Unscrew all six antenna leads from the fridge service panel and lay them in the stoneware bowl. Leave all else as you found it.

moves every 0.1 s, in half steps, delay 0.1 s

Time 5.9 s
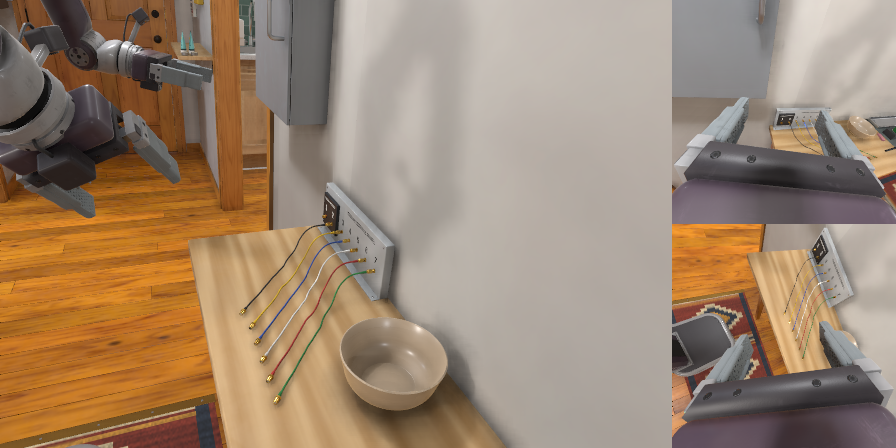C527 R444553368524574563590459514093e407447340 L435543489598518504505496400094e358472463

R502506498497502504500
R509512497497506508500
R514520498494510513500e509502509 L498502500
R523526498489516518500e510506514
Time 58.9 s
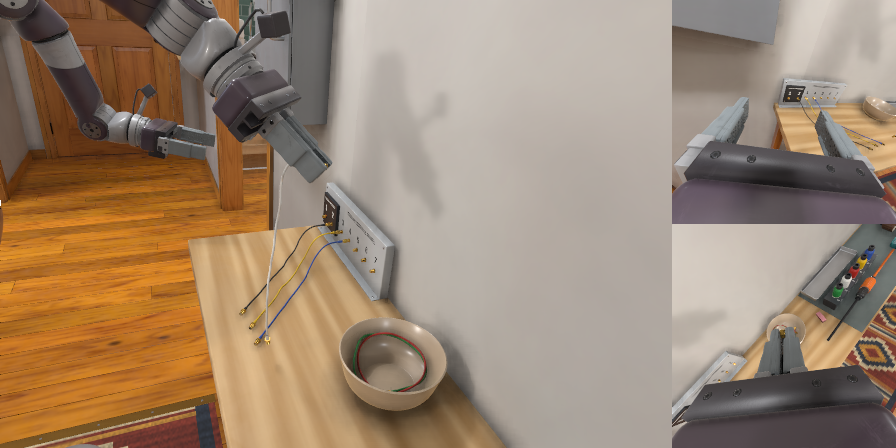C527 R499544371571565472462501407007e401480361 L435578489598518504505496400094e357508463

R572456453
R578466456498502498500
R579478460
R576488466
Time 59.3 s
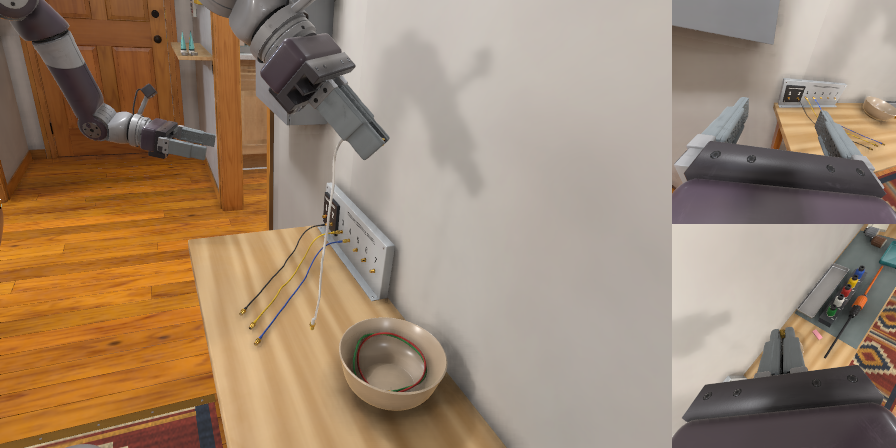C527 R514534361569565469459500409007e410480360 L435578489598518504505496400094e357508463

R567494472
R556498477
R543502483
R532504487
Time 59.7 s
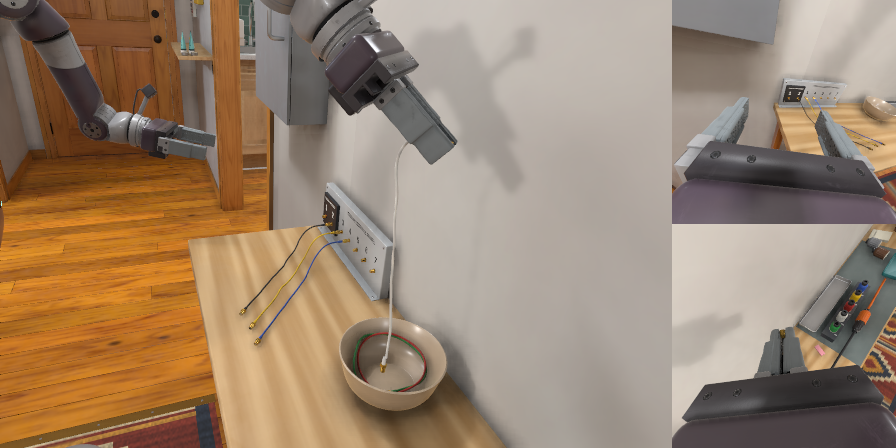C527 R529532354569565468458500409007e422485359 L435578489598518504505496400094e357508463

R522502491
R513504494
R507502497
hold
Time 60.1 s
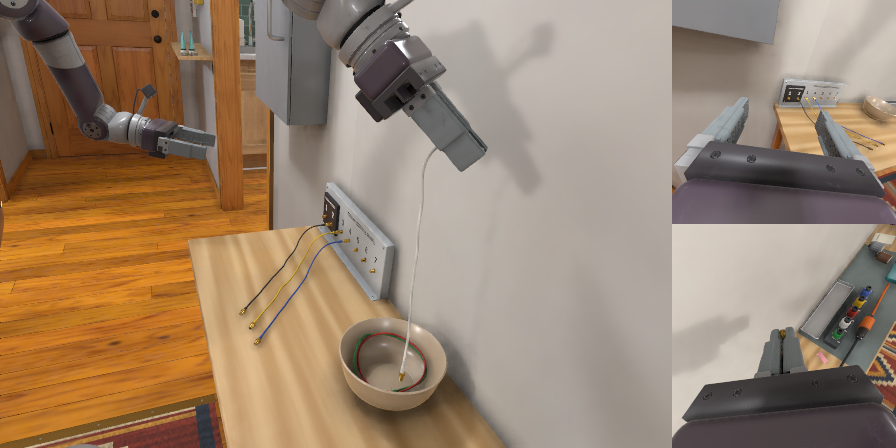C527 R535533352570564468459500409007e427488359 L435578489598518504505496400094e357508463

hold
hold
hold
hold
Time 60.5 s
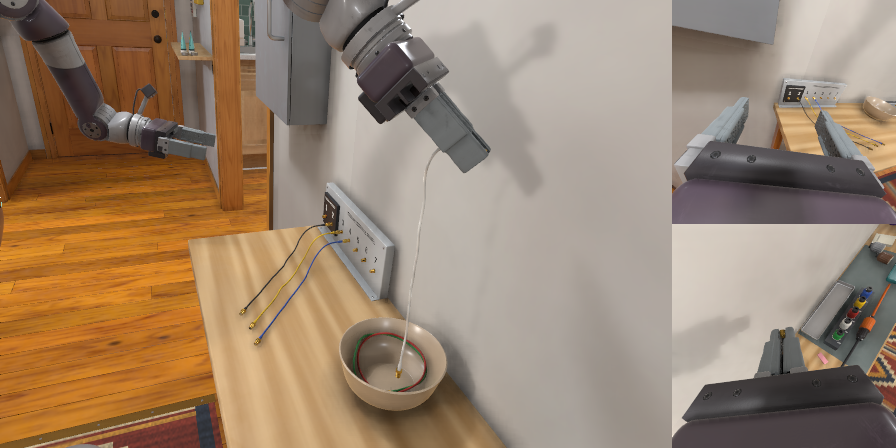C527 R535533352570564469459500409007e427488359 L435578489598518504505496400094e357508463

hold
R496500501
hold
hold
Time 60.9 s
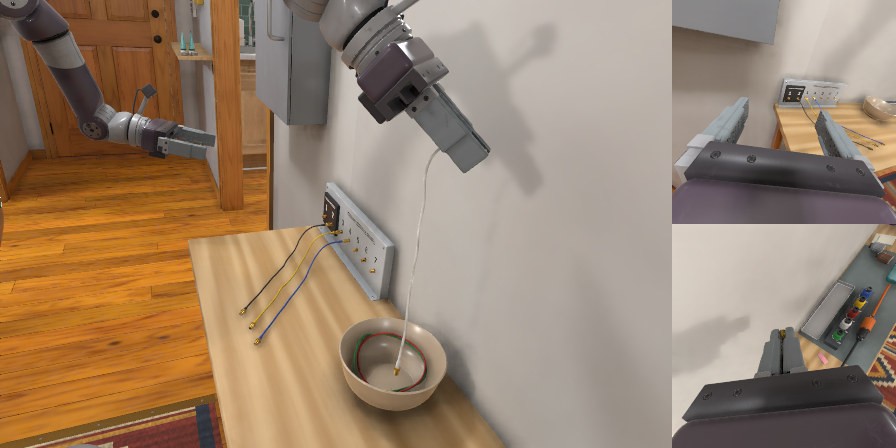C527 R535533352570564468459500409007e427488359 L435578489598518504505496400094e357508463

hold
hold
hold
hold
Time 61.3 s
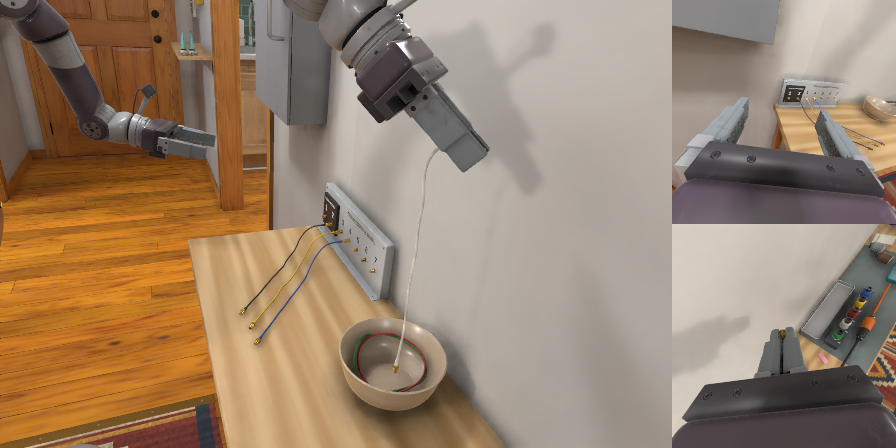C527 R535533352570564468459500409007e427488359 L435578489598518504505496400094e357508463

hold
hold
hold
hold
